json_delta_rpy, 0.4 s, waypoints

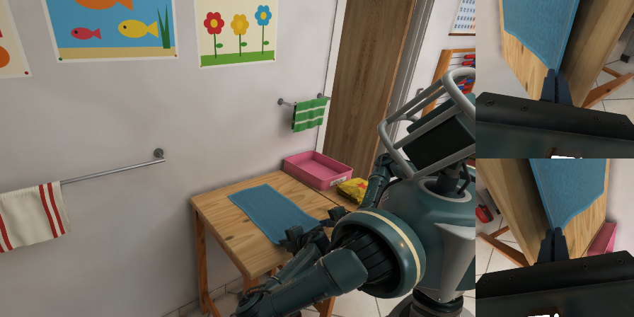R 396 -100 41, 79 -4 -62, 62 -1 79, 3. L 406 116 34, 79 -3 -61, -61 1 -79, 3. Base. Camera -149 696 762, 75 -50 -43, -55 -84 1

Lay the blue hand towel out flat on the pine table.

{"right": {"position": {"x": -5.5, "y": -1.2, "z": -2.0}, "rotation": {"roll": -0.1, "pitch": -0.3, "yaw": 0.0}, "grip": 0.00}, "left": {"position": {"x": -4.4, "y": 0.5, "z": -2.0}, "rotation": {"roll": 0.0, "pitch": 0.1, "yaw": 0.0}, "grip": 0.00}, "base": {"forward": 0.2, "left": 0.6, "turn_left": 0.0}}
